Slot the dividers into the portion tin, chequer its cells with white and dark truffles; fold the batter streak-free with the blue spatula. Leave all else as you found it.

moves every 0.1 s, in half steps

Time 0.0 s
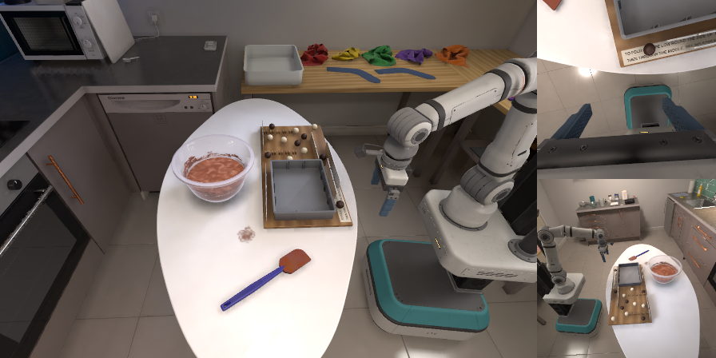C543 R578638383499600500508500600110e664559411

hold
R500496500
R500490500e500490500
R500478500e500478500
R500468500e500466500
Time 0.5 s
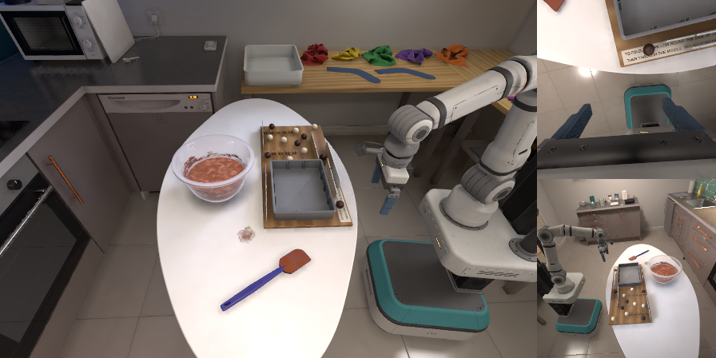C543 R578636383499600500508500600110e664557411

R500458500e500460500
R500450500e502456501
R500448500e502456501
R502452501e502456501
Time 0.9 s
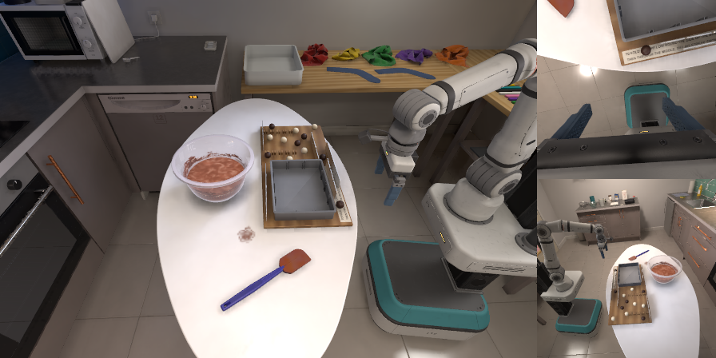C543 R578626383499600500508500600110e664548411

R500454500e502456501
R500454500e500456500
R500458500e500456500
R500458500e500456500
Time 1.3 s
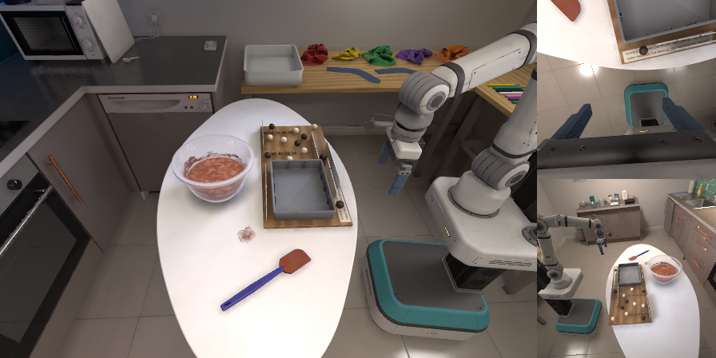C543 R578617383499600500508500600110e664539411

R500456500e500456500
R500456500e500456500
R500456500e500456500
R500454500e500456500
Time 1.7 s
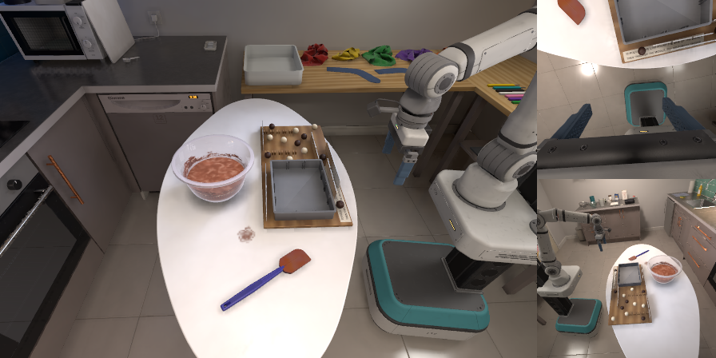C543 R578608383499600500508500600110e664530411

R500458500e500456500
R500458500e500456500
R500456500e500456500
R500454500e500456500
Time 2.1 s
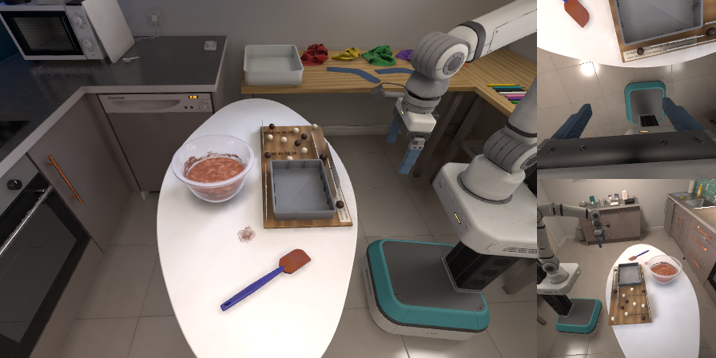C543 R578599383499600500508500600110e664521411

R500456500e500456500
R500456500e500456500
R500458500e500456500
R500458500e500456500
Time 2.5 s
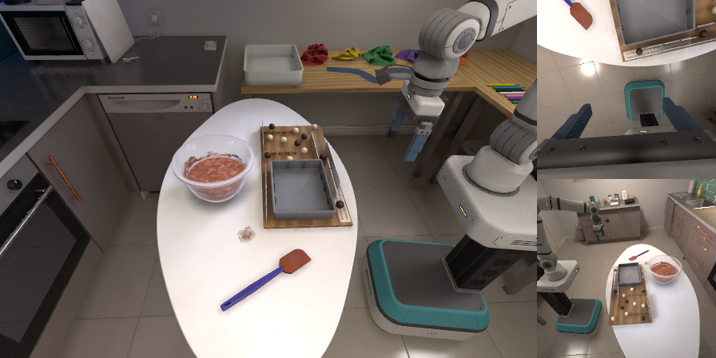C543 R578590383499600500508500600110e664512411

R500462500e500456500
R500470500e498458499
R502482501e498472499
R502492501
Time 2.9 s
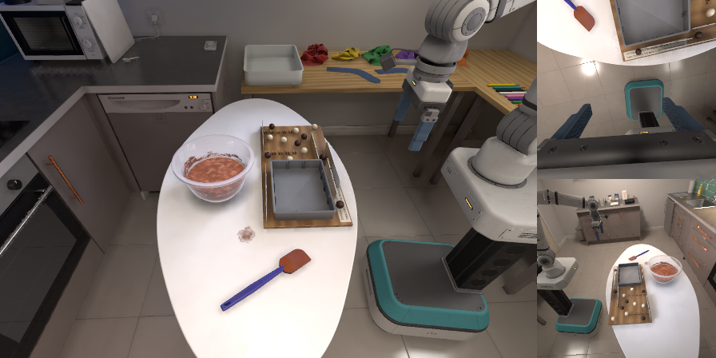C543 R578583383499600500508500600110e664504411

hold
hold
hold
hold
B501500501
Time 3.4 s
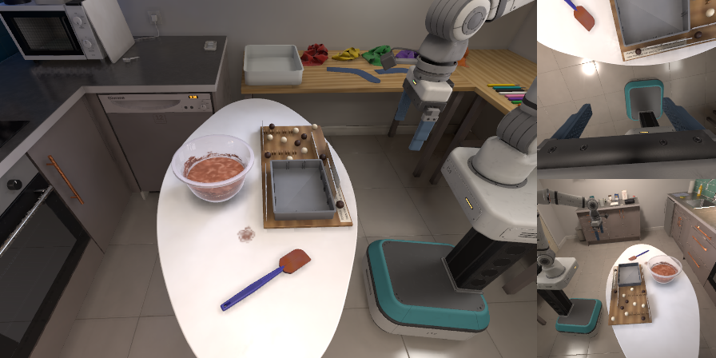C543 R578583383499600500508500600110e664504411

B505500508
B513500521
R496500498 B522501538
R497502497 B531501556
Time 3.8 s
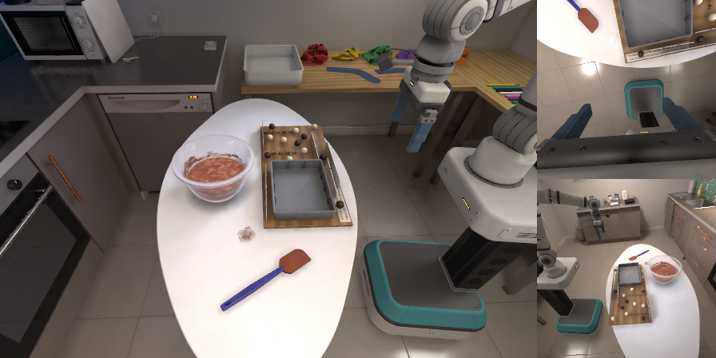C543 R574583380499600500505500600110e659504410

R500500496 B539502570
B545504584
B549505595
R499502497 B550505599
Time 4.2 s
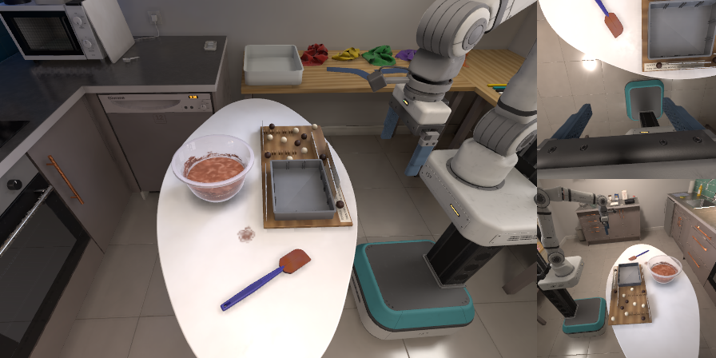C543 R565583360499600500489500599110e644504404

B550508600
B548510595
B544510585
B537511569
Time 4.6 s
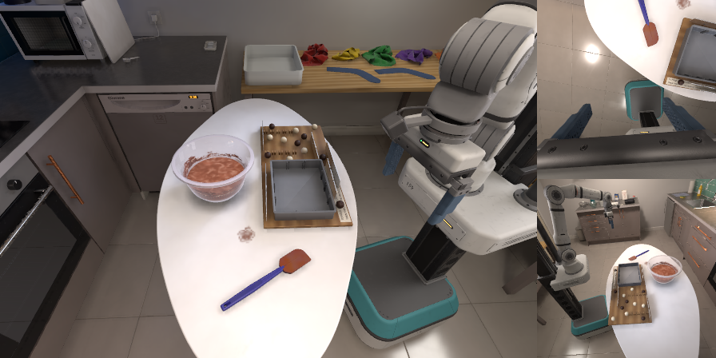C543 R562583332500600500466500594110e628504394

B529514546
B520516527
R501498503 B511517510
R499496506
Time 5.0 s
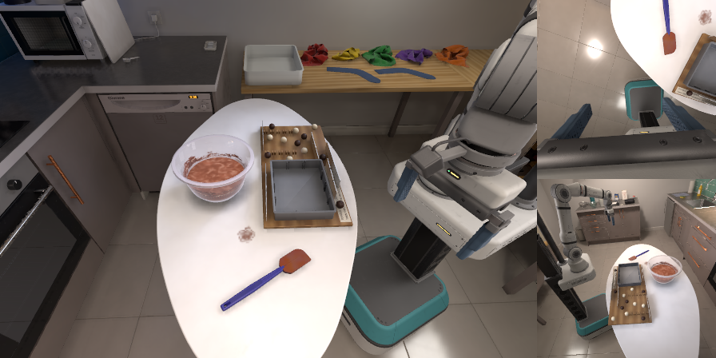C543 R563583319500600500455500589110e621504388

R499498502
hold
hold
hold
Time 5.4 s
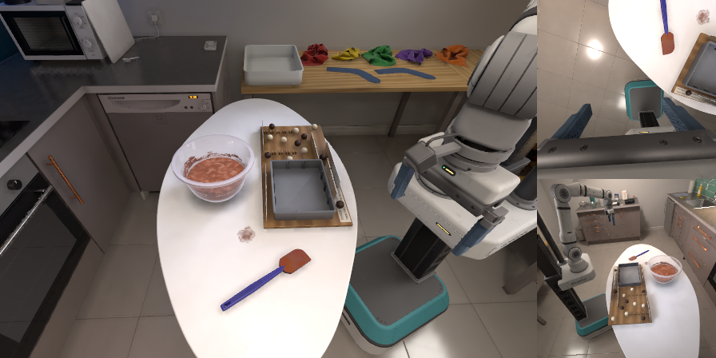C543 R562583320500600500456500590110e621504389

hold
R498500514500502500460 B500500500
R496500533500504500460
R495500566499506502460
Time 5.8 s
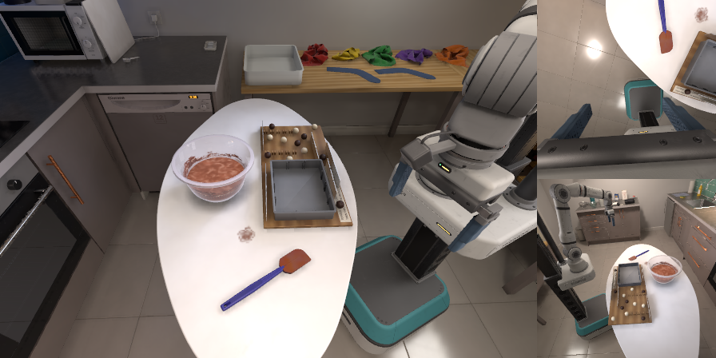C543 R562583324500600500457500590110e623504391

R489500589499508502500
R483502604499508502460
R486500610501510503460
R487500613501510503460
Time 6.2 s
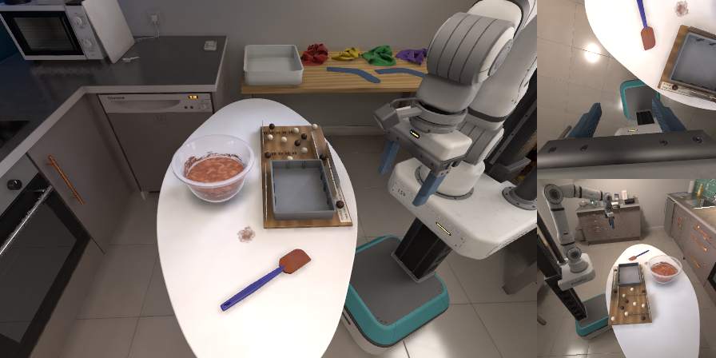C543 R559584343498600499463500593074e630502400

R486502612501510503460
R486502612501510503460
R487502613502510501460
R486502612502510501500
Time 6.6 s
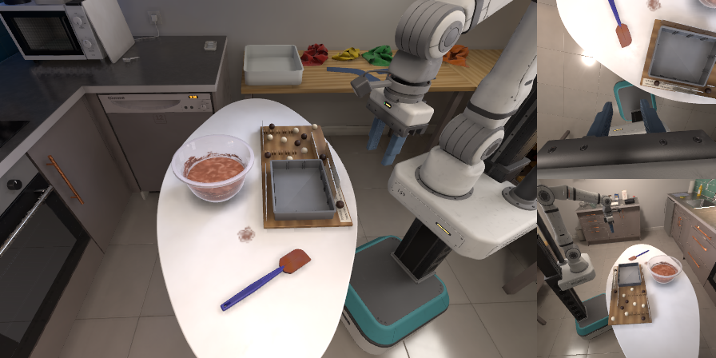C543 R556584366497600499469500595038e638501407

R485502614501510503500
R485502614501510503500
R485502614501510503500
R484502611501510503500
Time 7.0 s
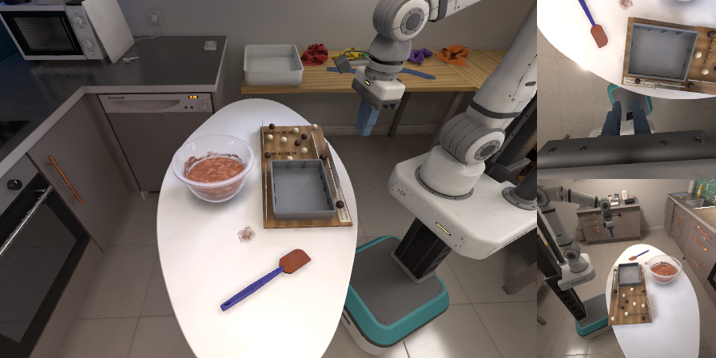C543 R553585389495600499476500597016e644502407

R485502614501512503500
R485502614502510501500
R485502614502510501500
R483504613501510503500
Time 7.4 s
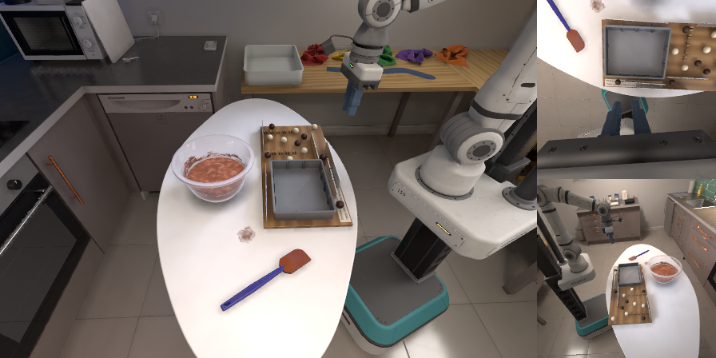C543 R550585412494600499483500599016e643502405

R485502614501510503500
R485502614501510503500
R483502613502510501500
R484504611502510501500
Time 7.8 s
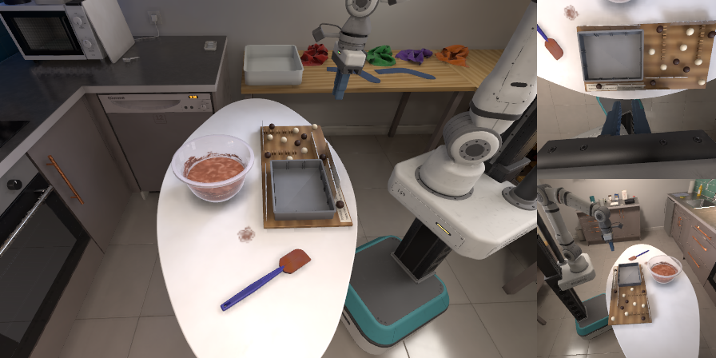C543 R547586435492600499490501600016e636501406

R485502603501510503500
R489502578501508503500
R493500551
R496500524
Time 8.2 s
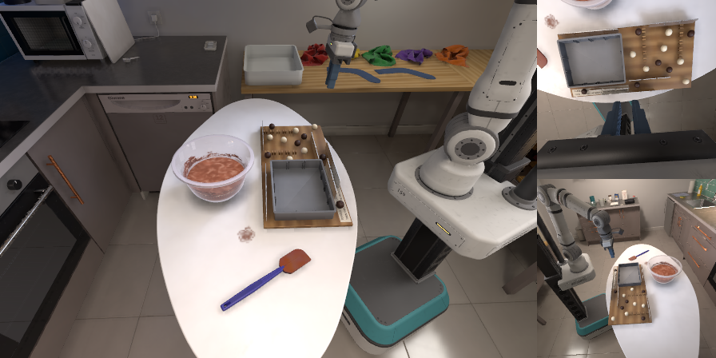C543 R545586451491600499496501600016e629502410

hold
hold
R498500499500502500500
hold
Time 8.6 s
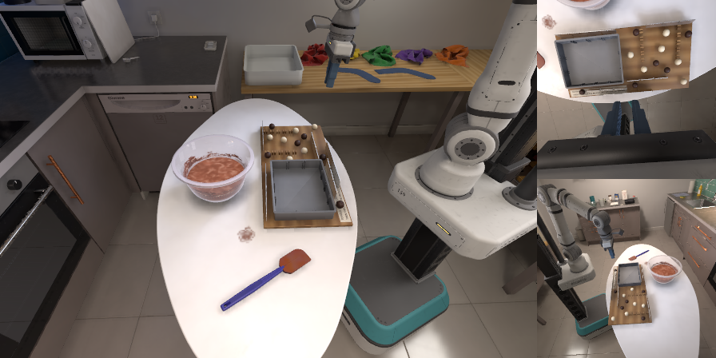C543 R545586452491600500496500600016e628502410

hold
R493508506500506500496
R483520514500516500500
R466542529499530497500
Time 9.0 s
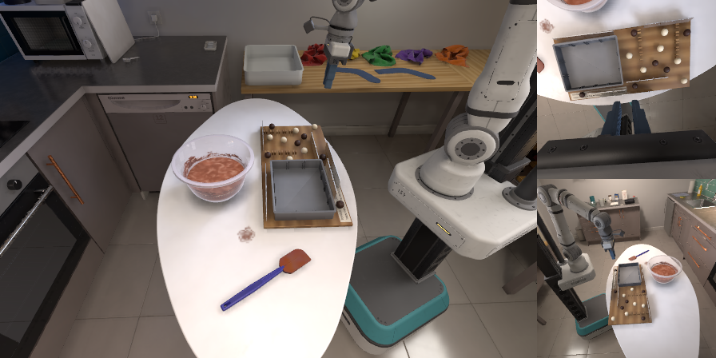C543 R543588454491600500501500600015e626502411

R450560539499544497500
R440574548499554497500
R435578552499558497500
R434580552497558497500
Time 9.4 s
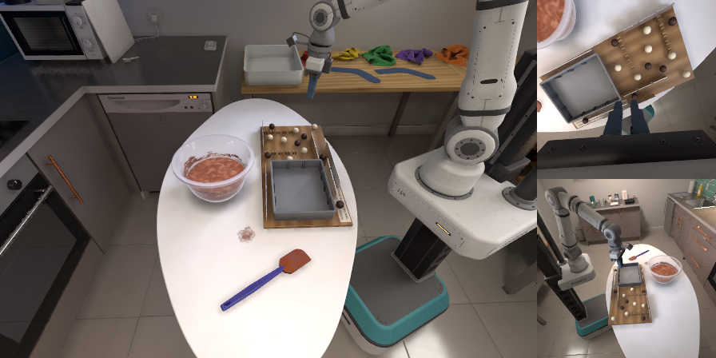C543 R532602463494600501536501593012e610506421

R434580552498558499500
R434578552498560499500
R435578552499560497500
R434580552499558497500
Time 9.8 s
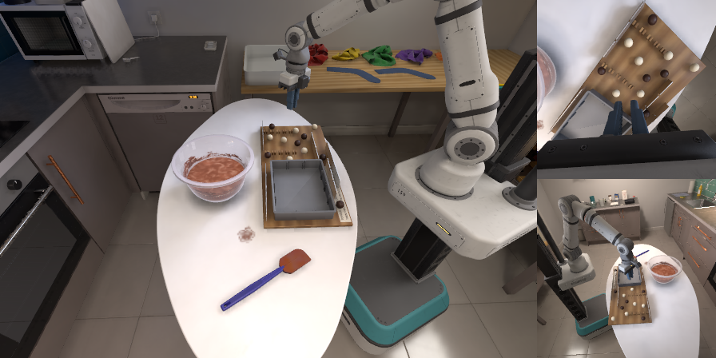C543 R518618474496600501571502570012e591516432

R434580552499558497500
R434578552498560499500
R434578552498560499500
R437576549499556497500
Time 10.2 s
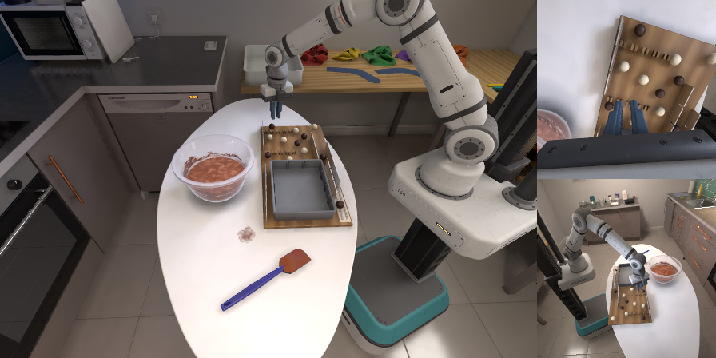C543 R505635484499600501594501535012e575531442

R444568543499550497500
R459548532500538500500
R473530521500524500500
R487512510
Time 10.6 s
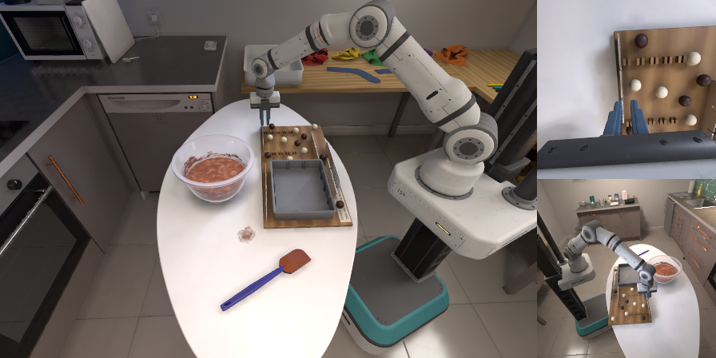C543 R495646491501600500600499507012e566545449

R497504503500504500500
hold
hold
R500500500
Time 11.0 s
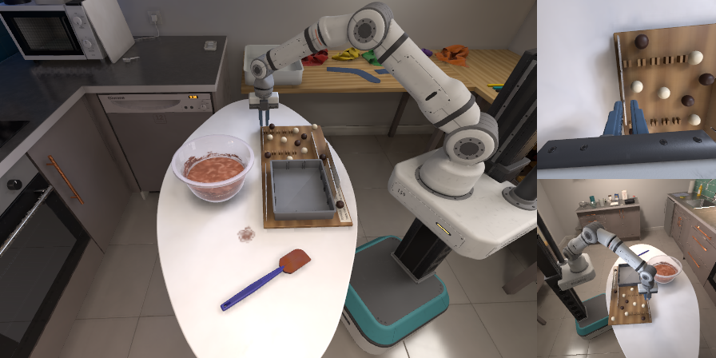C543 R495646492501600500600499505012e565546449

hold
R498504499
R496512500
R494528504501500503500
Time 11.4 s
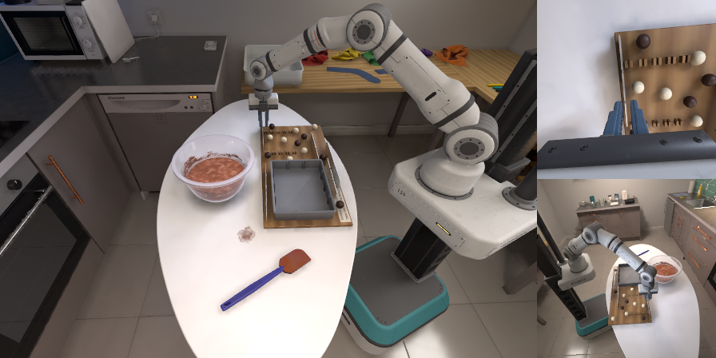C543 R494648492500600500600500505012e565546449

R491544505
R494552504500502500500
R496552500500502500500
R498542499
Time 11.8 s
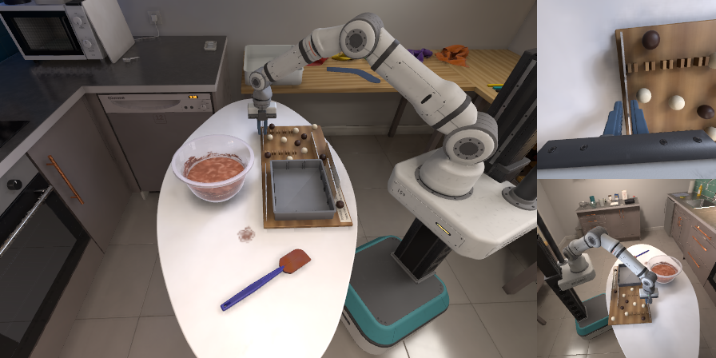C543 R493658492500600500600500504012e562552451

R500528500
R500516500500500500488
hold
hold
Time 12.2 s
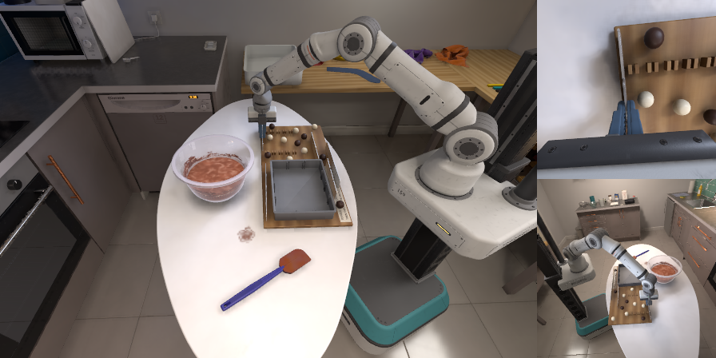C543 R493661492500600500600500504002e561554452

hold
R502492501
R502476501
R500450500
